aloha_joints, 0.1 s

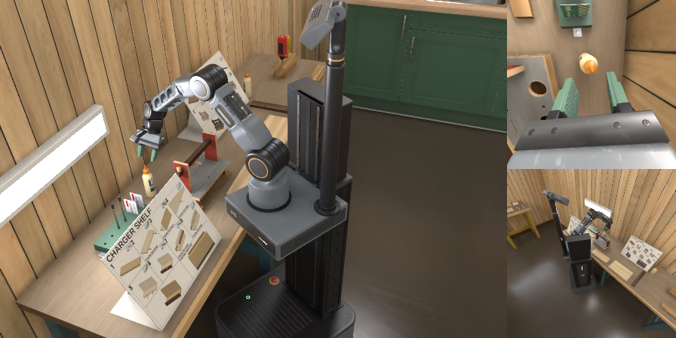R joints 71 38 92 28 48 52, 289 -470 187, 36 3 -93, 58 -79 20, 44. Torso joints 561. Base. Camera 844 1057 1305, -45 -65 -61, -80 59 -5
[1.242, 0.658, 1.606, 0.482, 0.842, 0.915, 0.47, 0.561, 0.000, 0.000, 0.000]

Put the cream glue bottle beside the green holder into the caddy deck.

[1.187, 0.655, 1.578, 0.328, 0.850, 0.947, 0.47, 0.561, 0.000, 0.000, 0.000]
